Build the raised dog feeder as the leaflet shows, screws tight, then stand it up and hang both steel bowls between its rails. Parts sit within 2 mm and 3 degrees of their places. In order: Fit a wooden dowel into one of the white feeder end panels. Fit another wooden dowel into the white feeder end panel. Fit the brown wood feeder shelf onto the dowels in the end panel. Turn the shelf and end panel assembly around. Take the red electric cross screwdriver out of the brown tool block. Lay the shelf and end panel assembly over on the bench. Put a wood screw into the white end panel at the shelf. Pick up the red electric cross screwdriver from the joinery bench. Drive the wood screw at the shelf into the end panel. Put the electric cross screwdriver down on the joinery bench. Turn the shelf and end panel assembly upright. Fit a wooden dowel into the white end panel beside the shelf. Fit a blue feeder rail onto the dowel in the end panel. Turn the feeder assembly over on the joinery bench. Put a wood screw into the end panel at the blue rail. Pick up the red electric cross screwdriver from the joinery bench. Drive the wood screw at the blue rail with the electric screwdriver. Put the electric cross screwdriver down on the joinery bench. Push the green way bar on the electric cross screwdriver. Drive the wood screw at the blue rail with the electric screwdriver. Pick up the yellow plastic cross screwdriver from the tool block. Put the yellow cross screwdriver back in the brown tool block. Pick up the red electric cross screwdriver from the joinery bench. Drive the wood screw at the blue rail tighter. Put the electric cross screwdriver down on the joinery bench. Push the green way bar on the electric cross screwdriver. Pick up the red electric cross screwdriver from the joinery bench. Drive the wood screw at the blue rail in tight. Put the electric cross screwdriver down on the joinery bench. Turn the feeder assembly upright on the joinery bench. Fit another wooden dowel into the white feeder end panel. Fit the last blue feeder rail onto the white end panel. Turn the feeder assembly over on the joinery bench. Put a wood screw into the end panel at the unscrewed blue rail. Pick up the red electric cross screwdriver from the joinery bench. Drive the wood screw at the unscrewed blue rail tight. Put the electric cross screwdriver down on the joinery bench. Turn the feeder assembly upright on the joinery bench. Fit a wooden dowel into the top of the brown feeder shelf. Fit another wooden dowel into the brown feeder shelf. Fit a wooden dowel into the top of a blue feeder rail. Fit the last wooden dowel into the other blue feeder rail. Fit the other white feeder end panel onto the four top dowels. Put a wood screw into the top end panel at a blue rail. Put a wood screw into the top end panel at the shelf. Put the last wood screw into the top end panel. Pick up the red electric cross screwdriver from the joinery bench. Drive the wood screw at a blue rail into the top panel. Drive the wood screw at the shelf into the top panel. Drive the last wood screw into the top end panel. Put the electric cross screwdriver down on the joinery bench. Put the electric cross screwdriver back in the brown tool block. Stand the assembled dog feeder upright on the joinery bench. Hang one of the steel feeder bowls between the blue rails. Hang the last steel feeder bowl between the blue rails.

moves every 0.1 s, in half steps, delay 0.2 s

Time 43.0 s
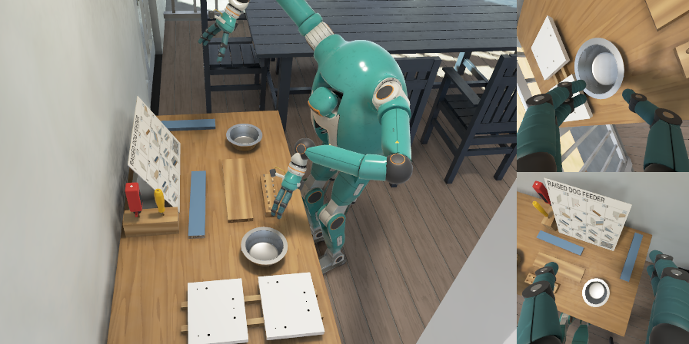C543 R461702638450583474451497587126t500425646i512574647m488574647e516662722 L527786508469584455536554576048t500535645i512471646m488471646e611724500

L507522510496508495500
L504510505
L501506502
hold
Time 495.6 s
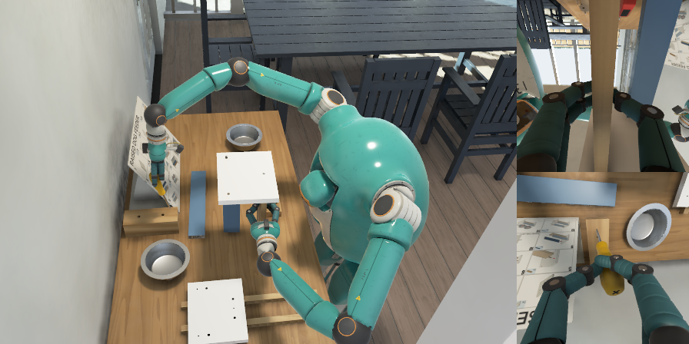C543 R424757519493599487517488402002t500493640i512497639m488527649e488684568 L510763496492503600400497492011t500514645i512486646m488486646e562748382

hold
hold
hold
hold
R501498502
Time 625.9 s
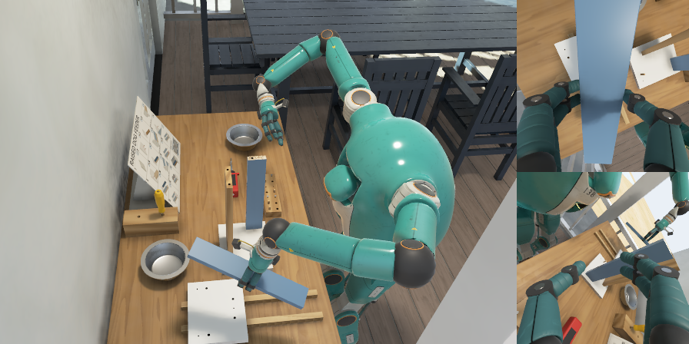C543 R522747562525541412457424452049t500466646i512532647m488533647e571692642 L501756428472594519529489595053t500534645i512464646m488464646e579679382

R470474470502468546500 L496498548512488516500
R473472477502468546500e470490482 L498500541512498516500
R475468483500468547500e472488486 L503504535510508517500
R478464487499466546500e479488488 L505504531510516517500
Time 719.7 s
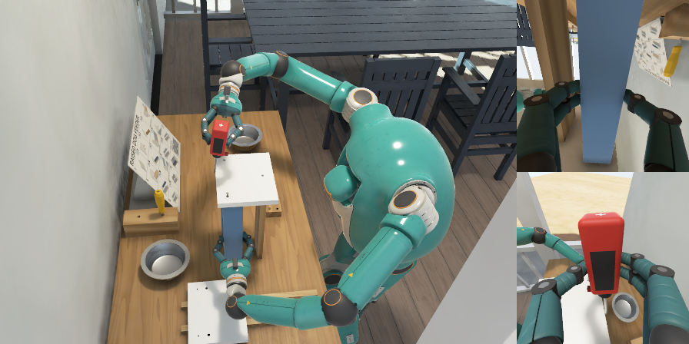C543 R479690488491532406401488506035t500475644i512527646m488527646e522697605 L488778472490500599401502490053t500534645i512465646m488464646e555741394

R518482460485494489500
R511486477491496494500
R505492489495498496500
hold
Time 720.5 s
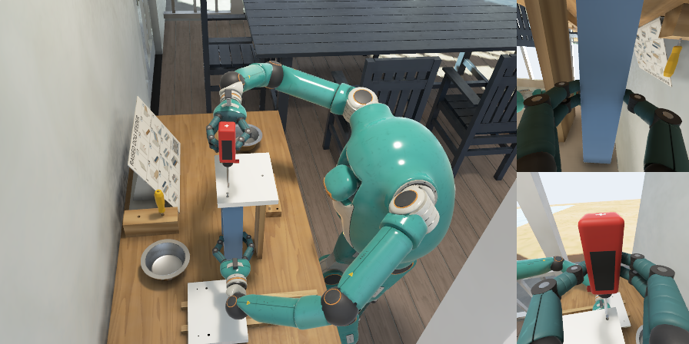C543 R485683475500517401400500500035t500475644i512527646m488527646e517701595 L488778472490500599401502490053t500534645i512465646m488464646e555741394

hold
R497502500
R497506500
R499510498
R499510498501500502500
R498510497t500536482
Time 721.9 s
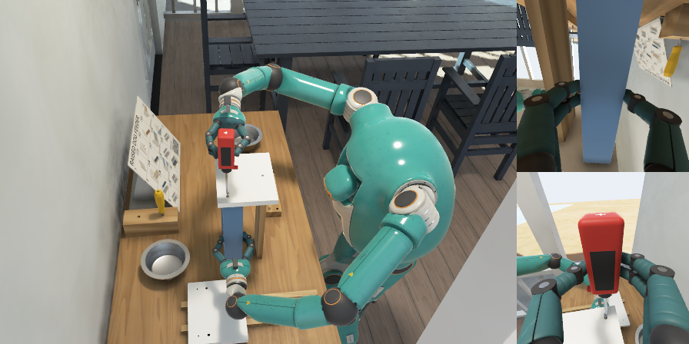C543 R484687474500517401400499500035t500475644i512527646m488527646e516704594 L488778472490500599401502490053t500534645i512465646m488464646e555741394

R498510501
hold
hold
hold
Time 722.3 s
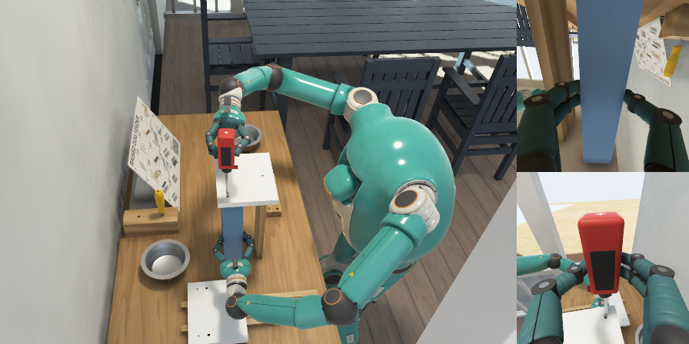C543 R484687474499517402400499500035t500475644i512527646m488527646e517704594 L488778472490500599401502490053t500535645i512465646m488464646e555741394

hold
hold
hold
R500506500
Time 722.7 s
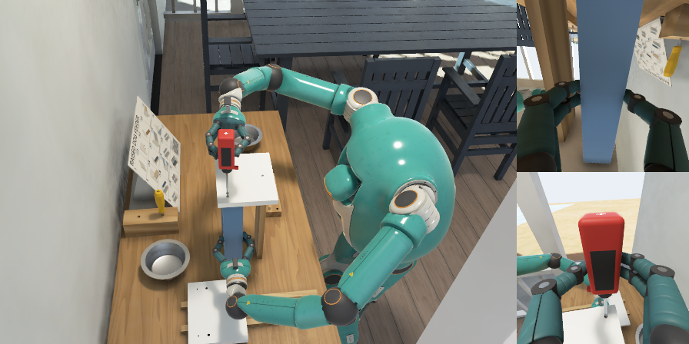C543 R484688474500518402400500500035t500475644i512527646m488527646e516704594 L488778472490500599401502490053t500535645i512465646m488464646e555741394

hold
hold
hold
hold
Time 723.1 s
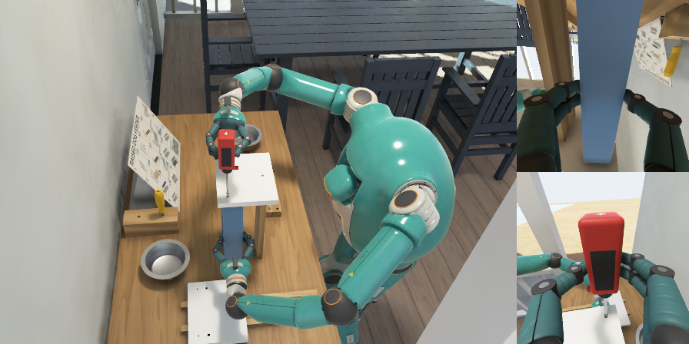C543 R484688474500518402400500500035t500475644i512527646m488527646e516704594 L488778472490500599401502490053t500535645i512465646m488464646e555741394

hold
hold
hold
hold
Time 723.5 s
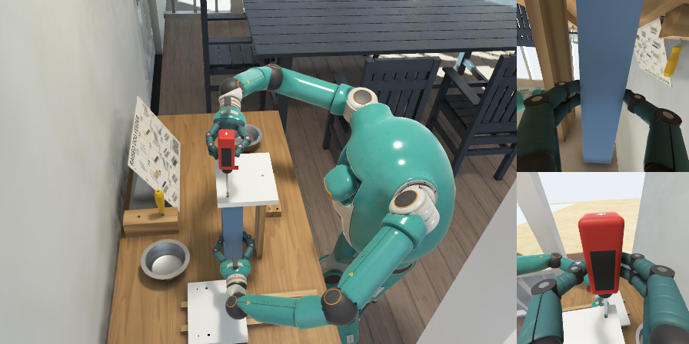C543 R484688474500518402400500500035t500475644i512527646m488527646e516704594 L488778472490500599401502490053t500535645i512465646m488464646e555741394

hold
hold
hold
hold
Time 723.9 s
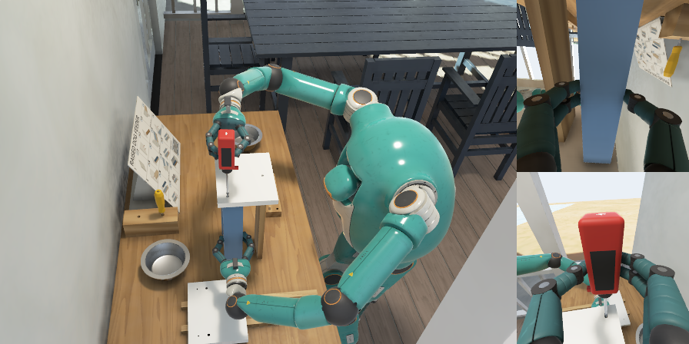C543 R484688474500518402400500500035t500475644i512527646m488527646e516704594 L488778472490500599401502490053t500535645i512465646m488464646e555741394

hold
hold
hold
hold
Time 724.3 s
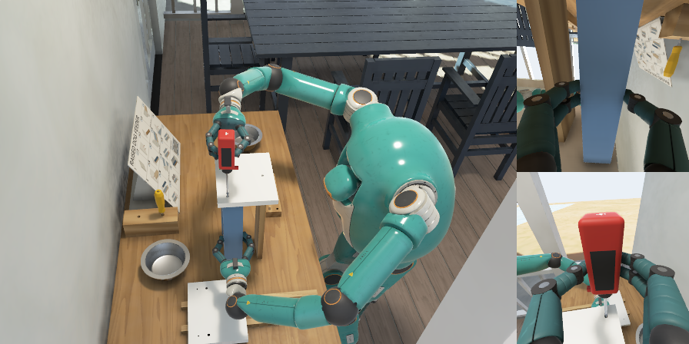C543 R484688474500518402400500500035t500475644i512527646m488527646e516704594 L488778472490500599401502490053t500535645i512465646m488464646e555741394

Rt500536483i500467486
hold
R499504498
R499498498
R500494500
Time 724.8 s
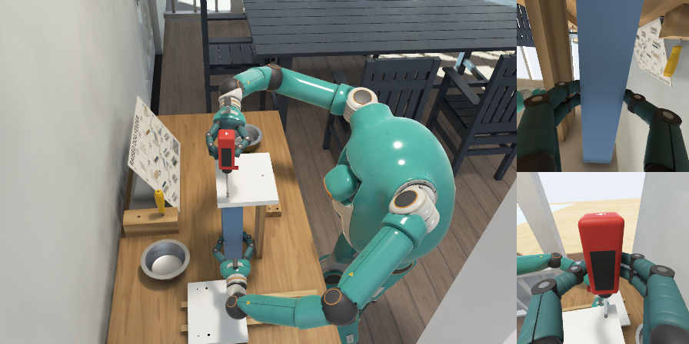C543 R484688474500518402400500500035t500475645i512527646m488527646e516704594 L488778472490500599401502490053t500535645i512465646m488464646e555741394

R501492502
R501492502
R501494502
R501502502
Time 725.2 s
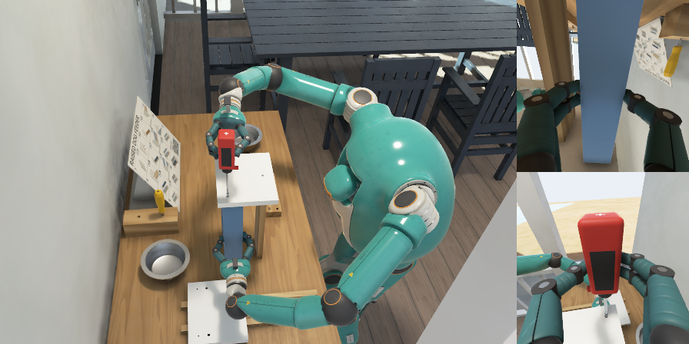C543 R485687474500518402400500500035t500474645i512527646m488527646e517703594 L488778472490500599401502490053t500534645i512465646m488464646e555741394

R500508500
R498510501
R500510500500500500500
hold
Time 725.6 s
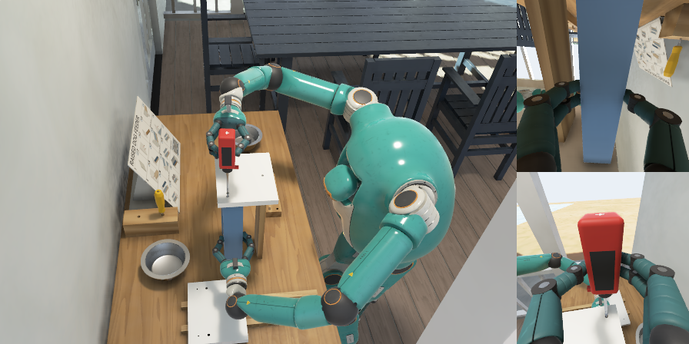C543 R485688474500518402400500500035t500474645i512527646m488527646e517703595 L488778472490500599401502490053t500534645i512465646m488464646e555741394

hold
hold
R500514500
R500522500
R499524498
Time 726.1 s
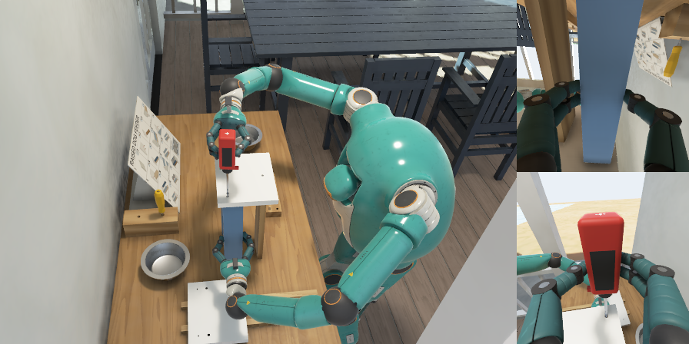C543 R485688474500518402400499500035t500474645i512527646m488527646e517704595 L488778472490500599401502490053t500535645i512465646m488464646e555741394

R497524500
hold
R496524498t500537481i500469488m500469488
R498524497
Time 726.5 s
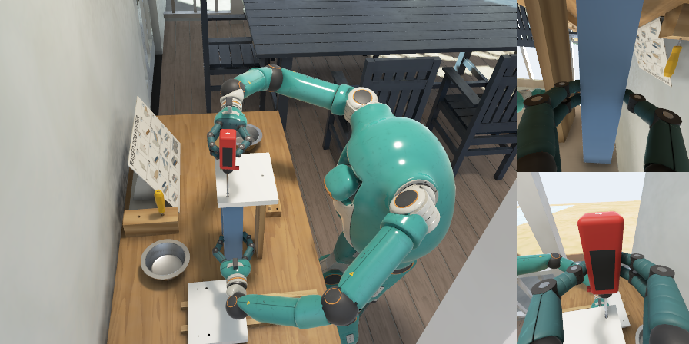C543 R485688474499516401400499500035t500474645i512527646m488527646e517705595 L488778472490500599401502490053t500535645i512465646m488464646e555741394

hold
R499524498
R497524500 Lt500460485i500533490m500533490
R497524500
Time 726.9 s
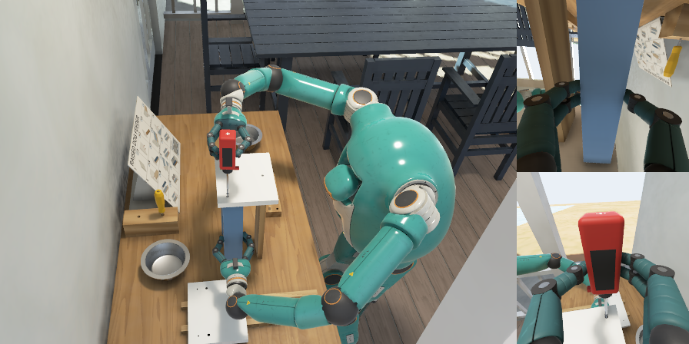C543 R485689474499516401400499500035t500475644i512527646m488527646e517705595 L488778472490500599401502490053t500535645i512465646m488464646e555741394

R496524498
R498524497
hold
R497524500
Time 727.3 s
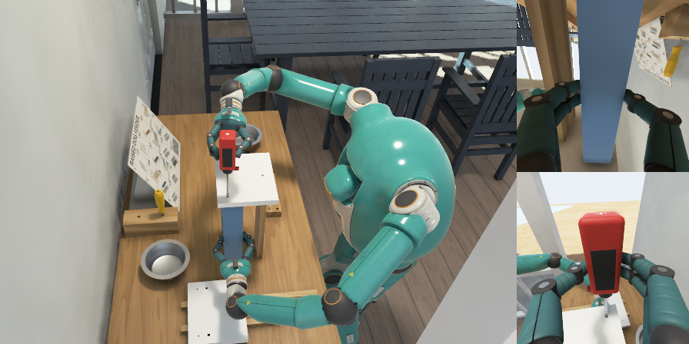C543 R485689474500516401400499500035t500475644i512527647m488527646e517705595 L488778472490500599401502490053t500535645i512465646m488464646e555741394

R497524500
hold
hold
R496524498
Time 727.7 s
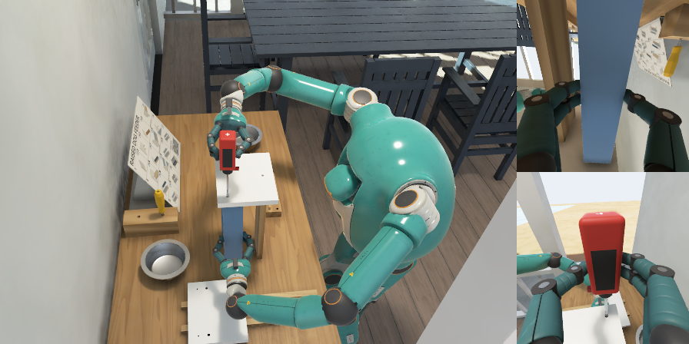C543 R485689474500516401400499500035t500475644i512527647m488527646e517706595 L488778472489500599401502490053t500535645i512465646m488464646e555741394

hold
R497516500
R499510498
hold
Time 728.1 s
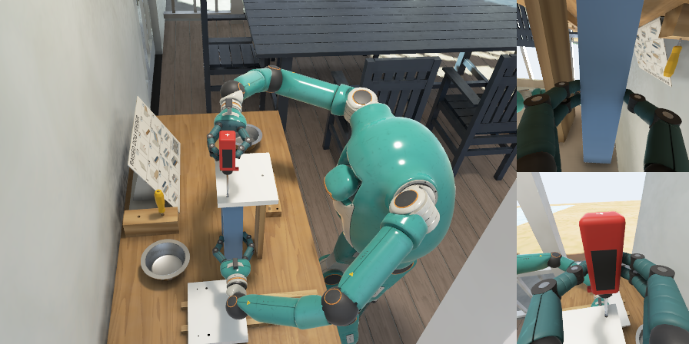C543 R485690474500516401400499500035t500475644i512527647m488527647e517706595 L488778472490500599401502490053t500535645i512465646m488464646e555741394

hold
R497510500
hold
hold
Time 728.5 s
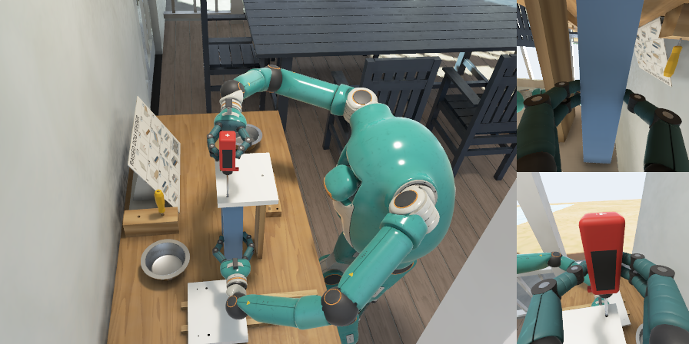C543 R485690474500517402400499500035t500475644i512527647m488527647e517705595 L488778472490500599401502490053t500535645i512465646m488464646e555741394

R499512498
R499516498
R500522500
R498526501
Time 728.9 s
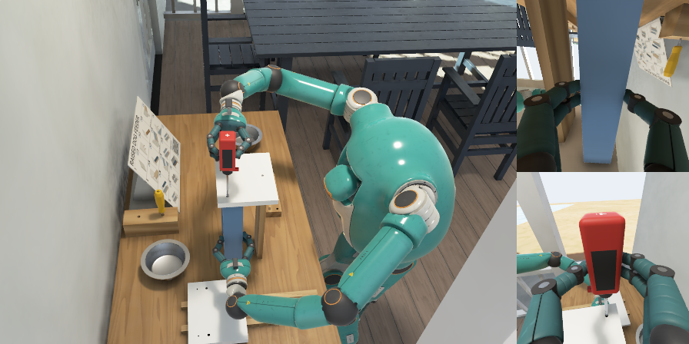C543 R485690474500517401400499500035t500475644i512527647m488527647e517705595 L488778472490500599401502490053t500535645i512465646m488464646e555741394

R497526500
R496528498
hold
R496528498
